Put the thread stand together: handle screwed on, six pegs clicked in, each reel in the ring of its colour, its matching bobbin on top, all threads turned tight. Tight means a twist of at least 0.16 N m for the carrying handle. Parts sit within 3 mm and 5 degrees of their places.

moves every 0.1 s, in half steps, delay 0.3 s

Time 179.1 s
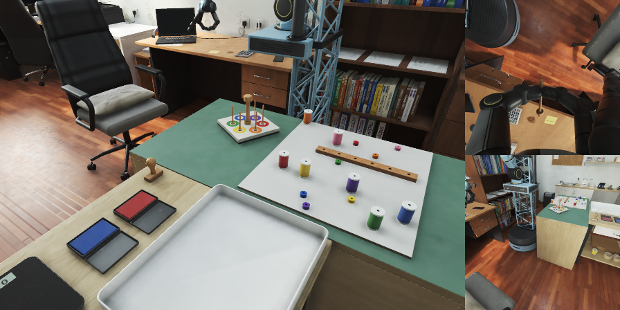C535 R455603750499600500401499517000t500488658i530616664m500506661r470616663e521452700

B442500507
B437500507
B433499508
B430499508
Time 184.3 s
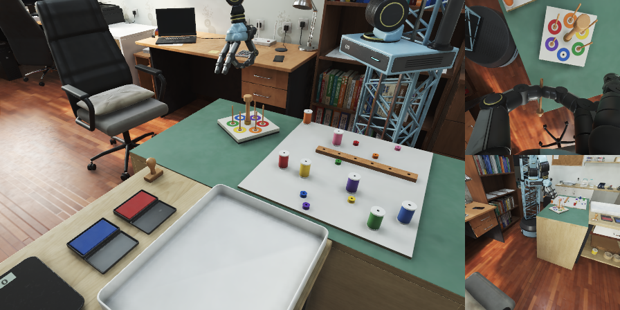C535 R507606564518595474418500442000t500488658i530616664m500506661r470616663e577461599

R493524470454506472500
R491526470452506471500
R491526472452506471500
R493528470454506472500
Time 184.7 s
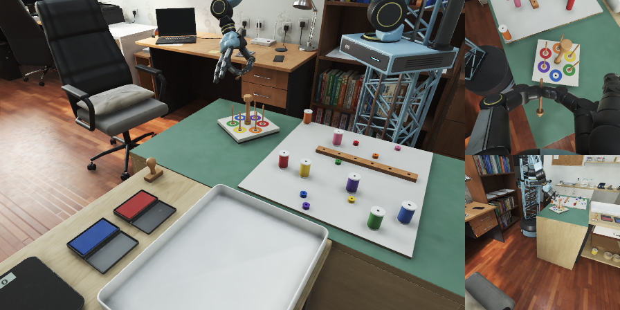C535 R506611557535577446416500445000t500488658i530616664m500506661r470616663e562477614

R493528468454506474500
R493530468454506474500e448620540
R493532468454506474500e452624530
R494536462456506474500
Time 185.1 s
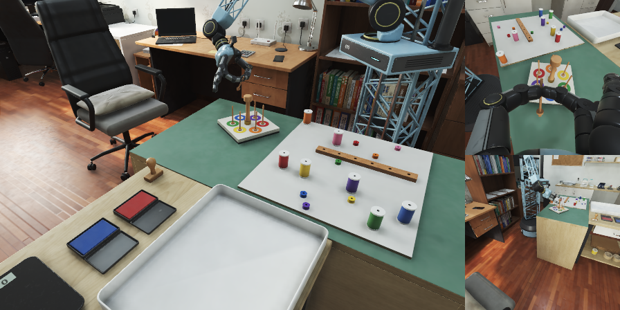C535 R504616550545548425414500448000t500488658i530616664m500506661r470616663e550500626

R496538463459506477500
R496542465467506482500
R496544467474504485500
R498538477483504491500
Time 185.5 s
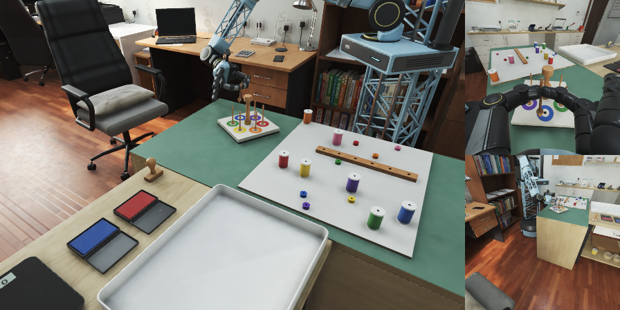C535 R503622542549514414413500451000t500488658i530616664m500506661r470616663e541526631

R500530490
R500516498
hold
hold
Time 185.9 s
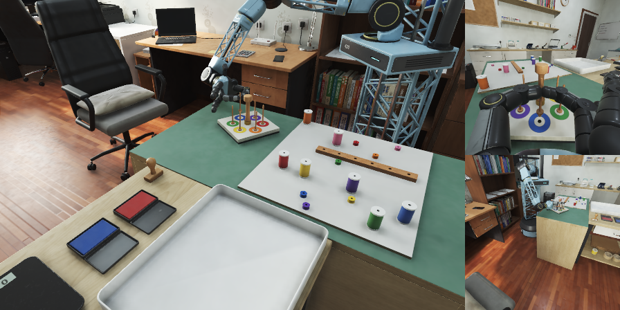C535 R502629538547500412412500453000t500488658i530616664m500506661r470616663e538542632

hold
hold
hold
hold
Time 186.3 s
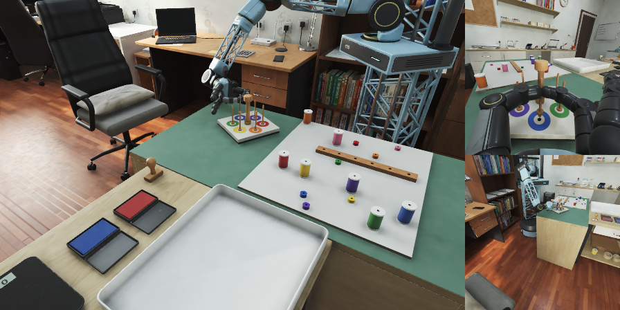C535 R502630537547500412412500453000t500488658i530616664m500506661r470616663e538543632

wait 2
R502502500
R502504500
R502508500
R502510500
R502510500
R500508500
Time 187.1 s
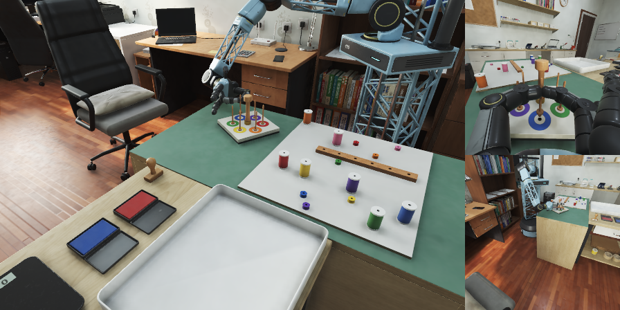C535 R502631537547500412412500453000t500488658i530616664m500506661r470616663e538543632

R500508498
R500510498
R500510500
R500508500
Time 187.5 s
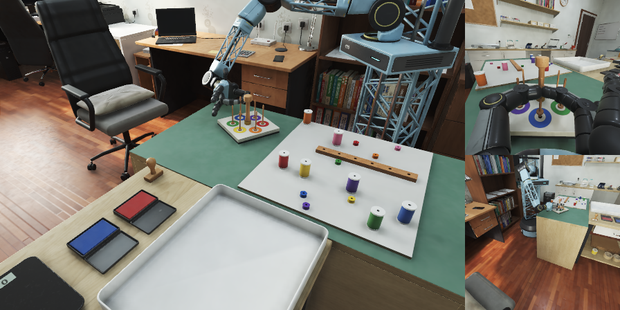C535 R503633537547500412412500453000t500488658i530616664m500506661r470616663e538545632

R500508500
R500510500500500502500
R500510500
R500508500500500500500
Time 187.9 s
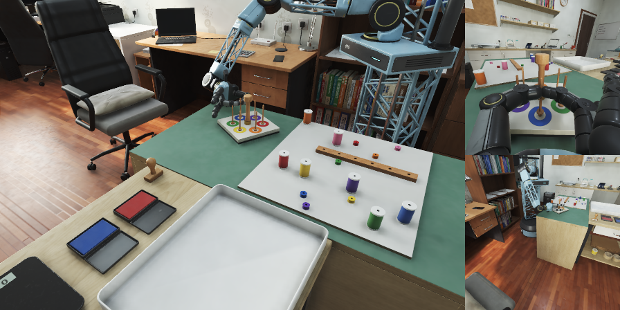C535 R503634537547500412412500453000t500488658i530616664m500506661r470616663e538546632

R500500500
hold
hold
hold
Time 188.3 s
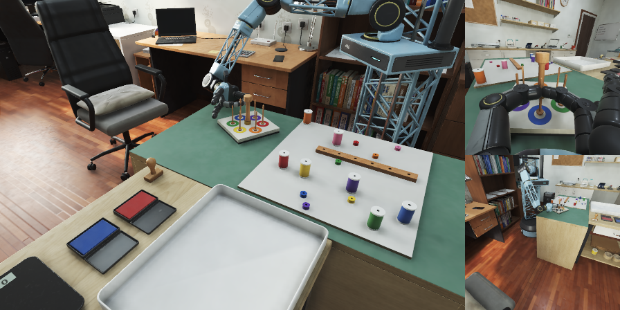C535 R503635537547500412412499453000t500488658i530616664m500506661r470616663e537547631

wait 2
R500502500
R500506500
R502510500
R502514500
R500516500500500500500
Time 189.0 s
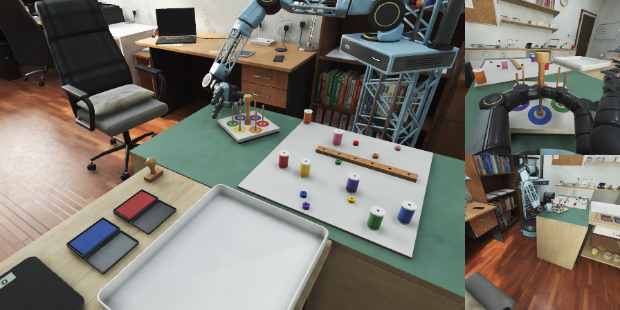C535 R503635537547500412412499453000t500488658i530616664m500506661r470616663e537547631

R500516500
hold
hold
Rt500504498i500499500m500491494r500500501
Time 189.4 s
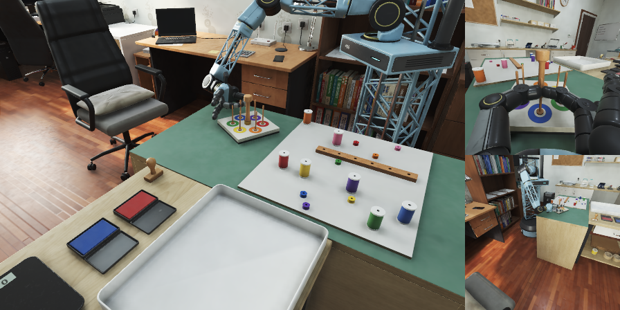C535 R503637537547500412412499453000t500488658i530616664m500507661r470616663e537549631

hold
Ri500499500m500493495r500498501
Rt500501499i500501500m500497498r500499500
R502504500t500499500m500501500r500501499
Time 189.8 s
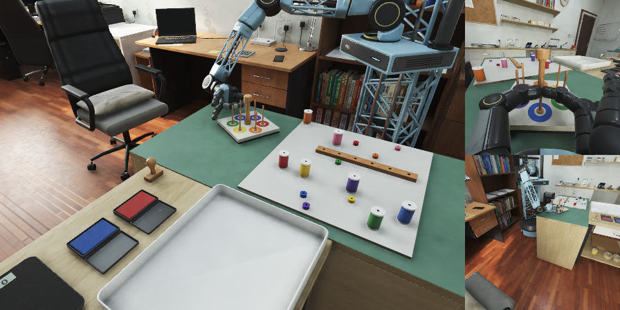C535 R503637537547500412412499453000t500487659i530615664m500507661r470617663e537549631

Ri500501500r500502499
R500500500t500499500m500501500
Rt500497500i500502498m500504500r500502498
Rt500494500i500505496m500507499r500505496
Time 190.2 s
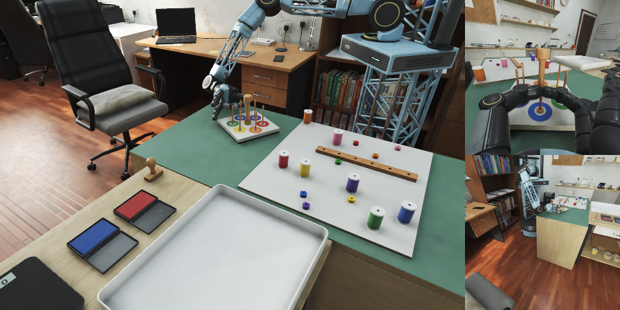C535 R503637538547500412412499453000t500487659i530617664m500508661r470616664e537549631

R502498498t500491499i500506494m500510499r500506495
R502496498t500490500i500506495m500511500r500505495
R500484500t500494499m500508500r500503497
R500470502m500504500
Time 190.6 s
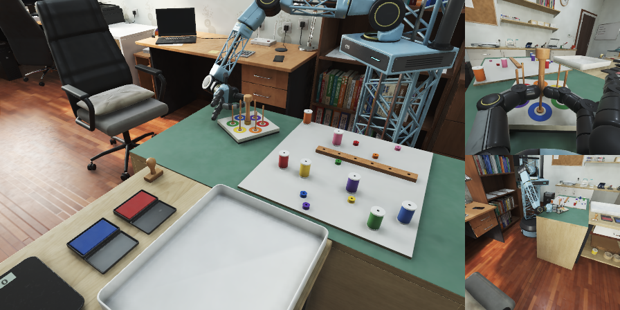C535 R503637537547500412412499453006t500483659i530619662m500512660r470620661e537549631

R497444506507500505500i500501499r500502499
R494428511519500509500
R493434517532500516500e525382508
R493456517541500521500e534384514
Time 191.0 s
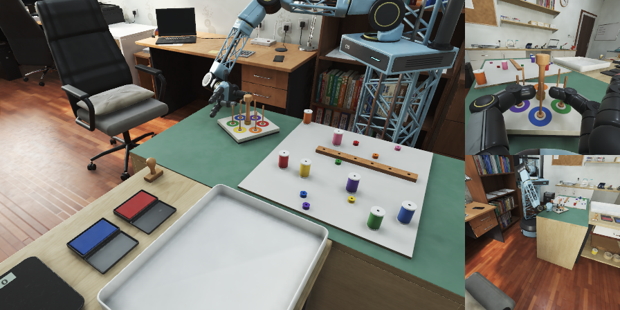C535 R503631538547502412412499453022t500476657i530624657m500521660r470624657e538542632

R493468517546498524500e538390513
R493472515548498525500e538388492
R494476513546500524500e537382462
R494476511546500524500e539380438
